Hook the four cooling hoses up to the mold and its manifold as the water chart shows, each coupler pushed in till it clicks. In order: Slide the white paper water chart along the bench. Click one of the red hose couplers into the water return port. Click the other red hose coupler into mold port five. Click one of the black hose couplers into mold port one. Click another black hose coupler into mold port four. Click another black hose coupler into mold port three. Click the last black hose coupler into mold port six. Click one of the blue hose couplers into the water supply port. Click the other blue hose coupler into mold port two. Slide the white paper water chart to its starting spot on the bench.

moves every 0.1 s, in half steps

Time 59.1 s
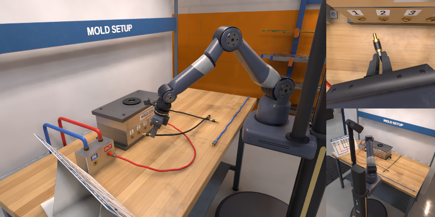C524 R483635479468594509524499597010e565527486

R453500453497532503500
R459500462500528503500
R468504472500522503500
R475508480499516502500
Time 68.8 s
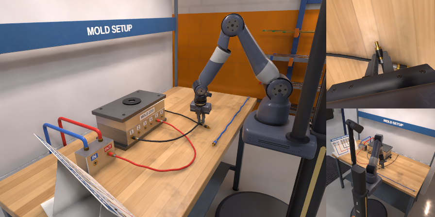C524 R550648539510597521588501453015e579513517

hold
R508508497
R507502498
R507492498
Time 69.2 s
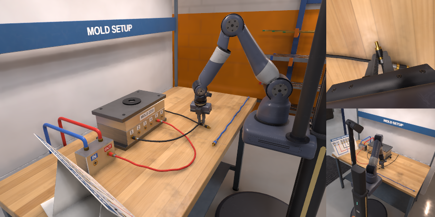C524 R551648538511597521588500453014e579514517

R504476498
R503466500
R502474501
hold
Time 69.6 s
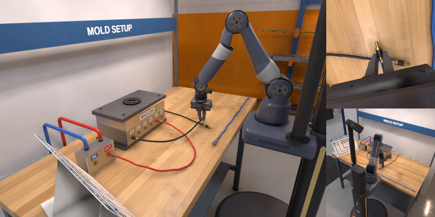C524 R551643538511597520588500453014e583510516

hold
hold
R493480496498492506500
R481462491496482510500
R471456485495474514500
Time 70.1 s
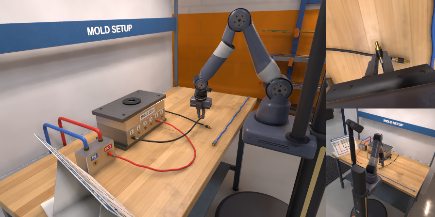C524 R549638537506598519591502459014e586508515

R462462483497468516500
R455468479497466516500
R450474475495464514500
R449480474498464511500
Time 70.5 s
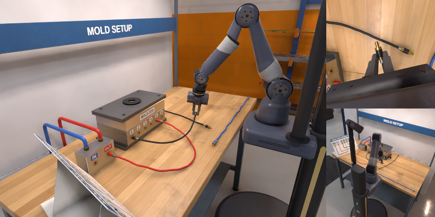C524 R539631533491598516598512483014e592504512

R446484474501462511500
R444486472502462510500
R447488472502464510500
R444490470503462508500
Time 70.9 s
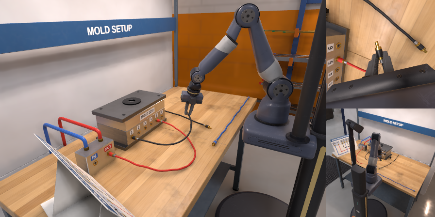C524 R527628526480597514598519511014e590504509

R444492470506462505500
R443494468506462502500
R443496468507462501500
R443498468509462502500
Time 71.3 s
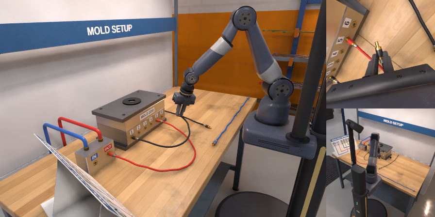C524 R514627520474596512590519539014e586507507

R444502467510462501500
R444506467510462498500
R444510467511464496500
R445512468512466495500
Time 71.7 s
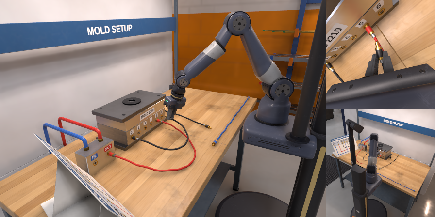C524 R504628513472595512578515561014e578512503

R444516467512464495500
R448518471512468495500
R456518477511474494500
R465518485508480494500
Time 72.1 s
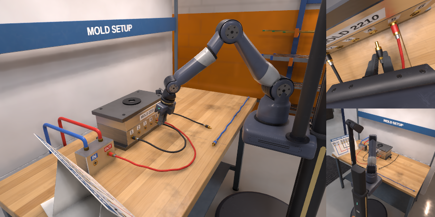C524 R490633506474595515559503581014e569520499

R477516493505486497500
R489508498
hold
R502498501500500500500
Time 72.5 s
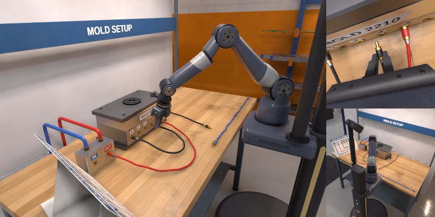C524 R487635505474595516554500584014e566523498

hold
R503500503
R504502511
R506506521500498500500
R506506521
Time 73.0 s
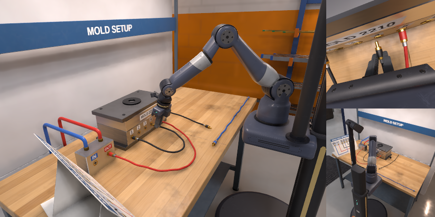C524 R487636507474595516553500585014e566524499

R505504518
R501502511
R499500507
R495498506
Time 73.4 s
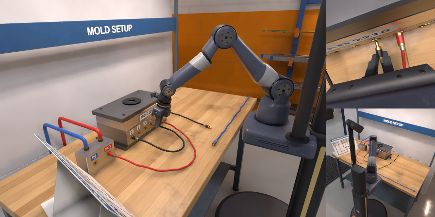C524 R487637510474595516553500585014e565524501

R493496508
R493496508
R495498506
R496498505
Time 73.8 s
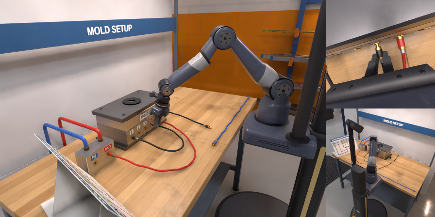C524 R485637511475595516553500585014e565525501

hold
hold
R496498505
R492498506
hold
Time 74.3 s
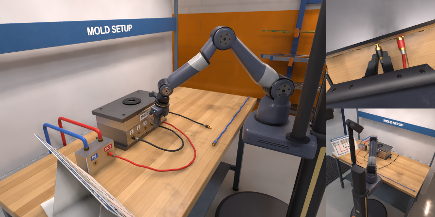C524 R485637511475595516553500585014e564526501

R496500505500500500510
R500498503500500500506
hold
R503498500
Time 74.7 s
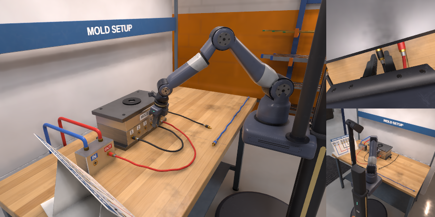C524 R484637512475596516553500585020e564526502

hold
R510500495
R518500492
R523498489
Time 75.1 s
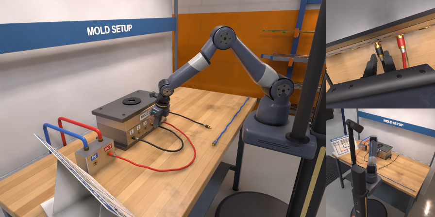C524 R486637510475596516553500585020e564525501

R522498490
hold
R506498500
hold
R503498500499500502479
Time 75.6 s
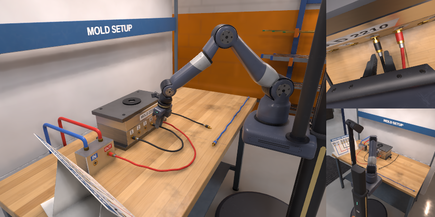C524 R488637509475595516553500585020e566524500

hold
R502498501500500500500
R502498501
hold
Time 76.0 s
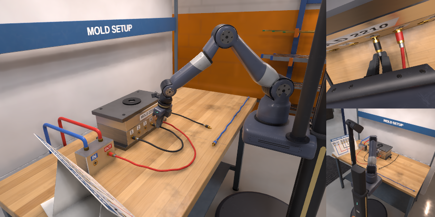C524 R488637509475596516553500585009e566524500

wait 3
R496496505502500504500
R491492508503500505500
R485490511505500510500
R481492513506500511500
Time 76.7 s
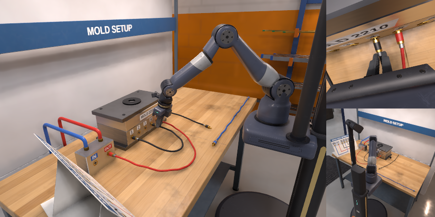C524 R488637509473595517553500585010e566524500

R478492513505500510500
R477494514503500508500
hold
hold
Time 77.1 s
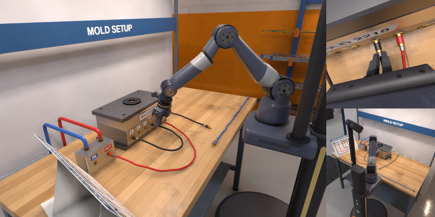C524 R487637510471594518553500585010e566524500

R491496508502500504500
R497498503500500503500
R502498501499500502500
R506500500
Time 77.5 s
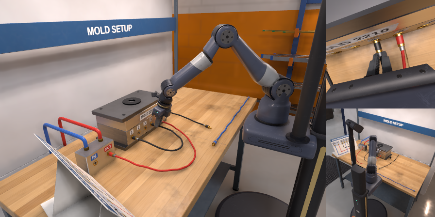C524 R487637510471594518553500585010e566524500

R506500500
hold
hold
hold
R502498501500500497524
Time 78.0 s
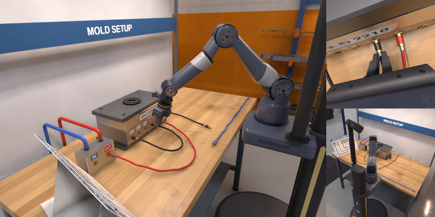C524 R487637510471594518553500585010e566523500

hold
R502498501
hold
hold
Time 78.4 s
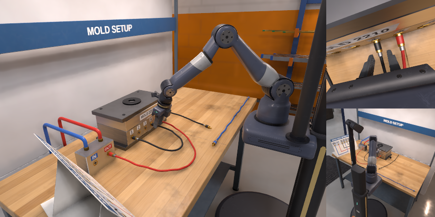C524 R487637510472594518553500585034e566524500

hold
R504496501
R510478498500496500500
R517460493500490500500
R525458493501478498500
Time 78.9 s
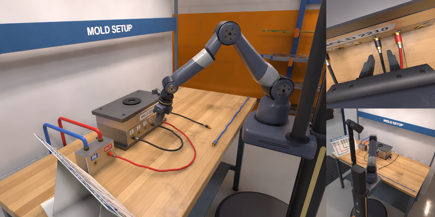C524 R489631509471594517548499588034e569521500

R531468495504468495500
R531480498507464495500
R531488501505462497500
R530492505504462495500
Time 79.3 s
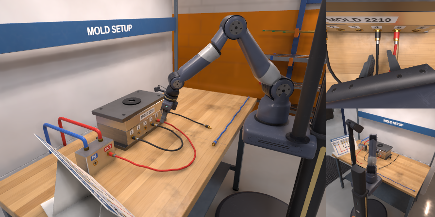C524 R495628508470594513522494597034e575515501

R532492506505462494500
R533494508507462495500
R533496508507462495500
R533496511507462495500
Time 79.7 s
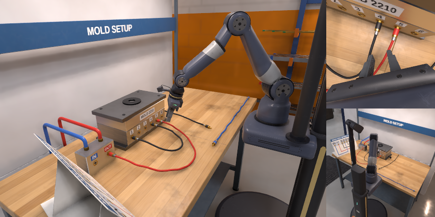C524 R502627510470595509493489599034e579512503

R535498512507464495500
R535498512505464494500
R536498510505462494500
R535500512507462495500
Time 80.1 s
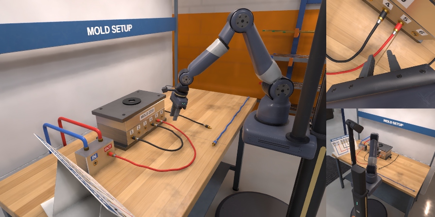C524 R509627512472596505466485593034e583509505

R533500511507462495500
R533500511505462494500
R533502511505462494500
R533502511505462494500
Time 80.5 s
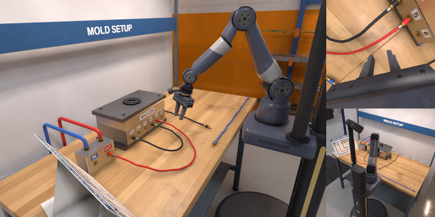C524 R516627514475597502440483578034e586507507

R532502512504462495500
R533502513504462495500
R533502513502462494500
R533502511504462493500
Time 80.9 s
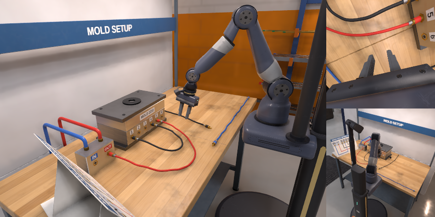C524 R522628517479598498420483557034e588506509

R533502511504462493500
R533502511501462493500
R533502513501462493500
R533502513500462494500
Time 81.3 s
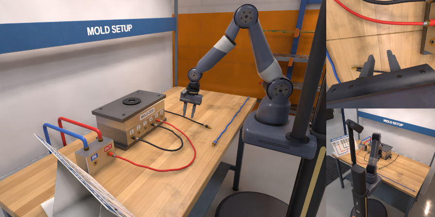C524 R529629520485599495406487532034e590505511

R533502513498462493500
R533502513498462493500
R532504512498462493500
R532504512495462493500
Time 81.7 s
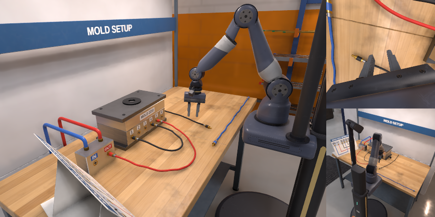C524 R536630522492599490400492504034e591505513

R533504513494462492500
R533504513494464492500
R532504512492464491500
R531504514491464492500
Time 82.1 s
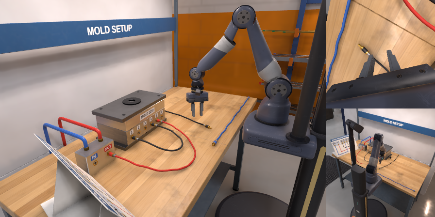C524 R542631525500599485402497480034e591505517

R531506514489464491500
R531506514487464491500
R531506514487464491500
R531508514485466492500
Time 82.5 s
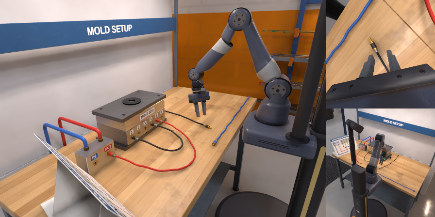C524 R549632528514596477413501451034e588508521

R528512511484468491500
R522520511487474491500
R515522508491484495500
R509514502
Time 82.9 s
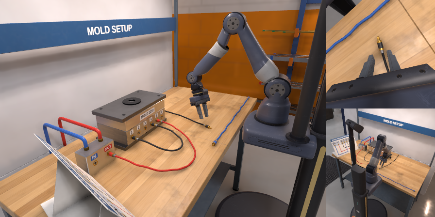C524 R553636530522593472421500438034e584512525

hold
hold
R502498501500498500500
hold
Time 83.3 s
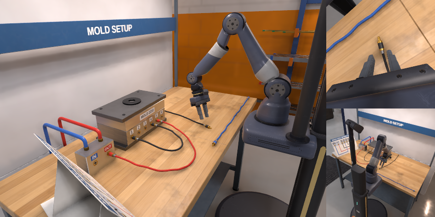C524 R553637530523593472422500437034e583512526

R503500500500500500500
R500500500
R492506506502502501500
R482512514503502503490
R480522517
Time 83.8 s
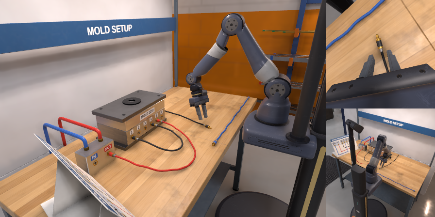C524 R552638531522594472422500438034e582514527

R481532515502500501500
R488538511502500501500
R496536505
R503530500
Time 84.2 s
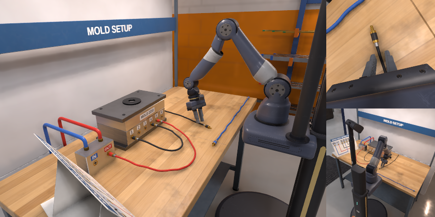C524 R548645534521594473422500438024e577519529

R503520500
R503510500
hold
hold
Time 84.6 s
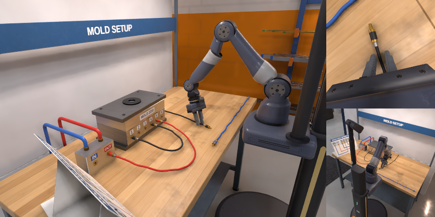C524 R548649534521594473422500438023e575521530

R501502498500500500476
hold
hold
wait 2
R504502501
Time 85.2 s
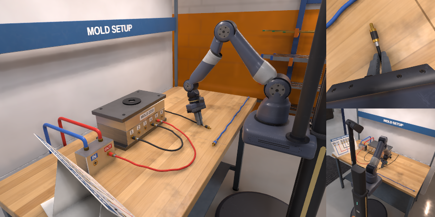C524 R548649533521594473422500438007e575521530

hold
hold
R503500500
R497492497
R489484491
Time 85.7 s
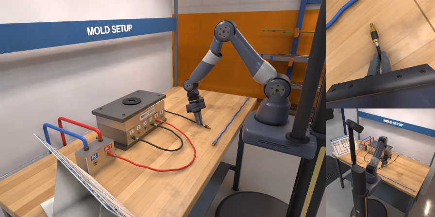C524 R548648533521594473422500438007e575521530

R476484479
R466490473
R470506476
R482516484500502500521
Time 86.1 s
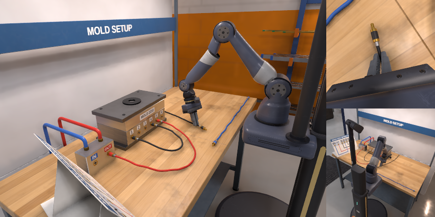C524 R541647528521594474422500438007e573521526

R494514492
R498504499
hold
R500498500500500503506
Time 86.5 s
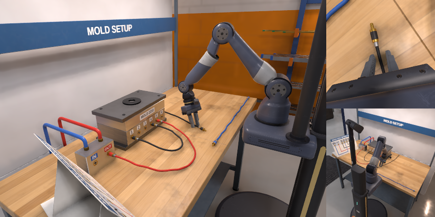C524 R541648527521594473421500438028e572523526

R502482501
R507462498500500500500
R519450485
R529448473
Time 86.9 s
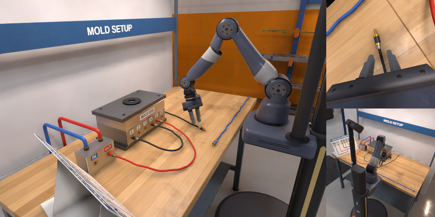C524 R543640525521594473421500438034e576518524

R524466479
hold
R503498500
hold
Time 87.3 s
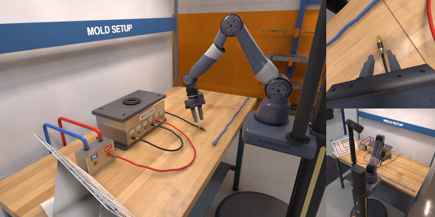C524 R545638523521594473421500439034e580514522

R502500501500500500480
R500516500498504499500
R500532497497508497500
R501540498497506497500
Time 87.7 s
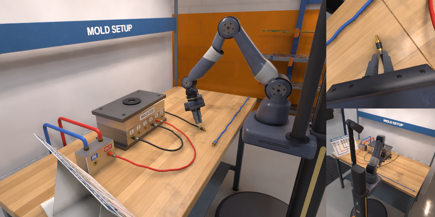C524 R544642523521593471419500441014e577516523

R503538500
R503530500
R502520501
R502510501
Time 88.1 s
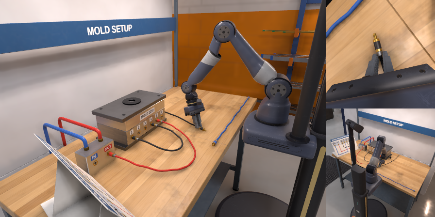C524 R544648523521593471419500441014e573521525

hold
hold
R501500498500502500486
hold
hold
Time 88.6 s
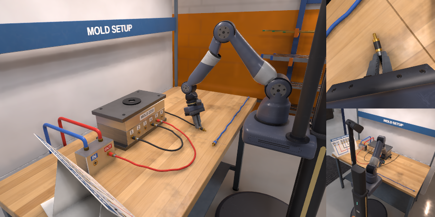C524 R544648523521593471418500442010e573521525

hold
R498498509
R489496519
R479492533
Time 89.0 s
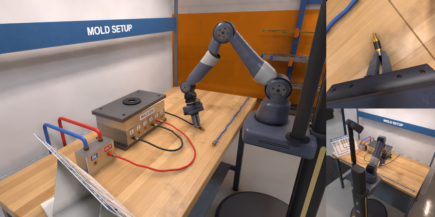C524 R543648525521593471418500442009e573522526

R470488543
R472480542
R479468530
R490470518
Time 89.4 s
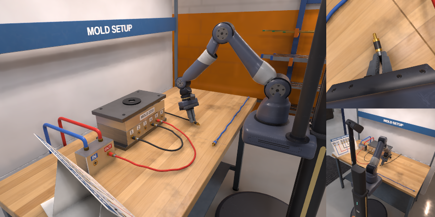C524 R537644533521593471418500442009e573523529

R496482507
hold
hold
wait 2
R508496497502506501500
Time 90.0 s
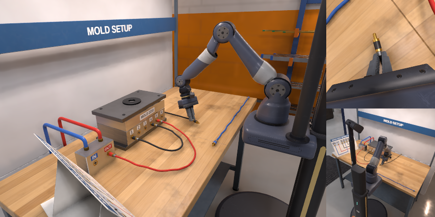C524 R537642534521593471418500442009e574522529

R515490492502514501500
R523486486502520501500
R529482483502526501500
R533480481502530501500
